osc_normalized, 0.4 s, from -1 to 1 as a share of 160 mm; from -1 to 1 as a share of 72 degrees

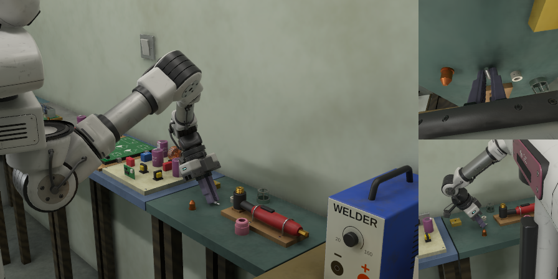R 712 243 837, 18 -46 -87, 93 37 0, 10. Camera 139 -1044 1467, 38 87 -31, 91 -41 -2

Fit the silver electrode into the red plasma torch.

[0.000, 0.001, 0.103, 0.046, 0.020, -0.006, 0.84]
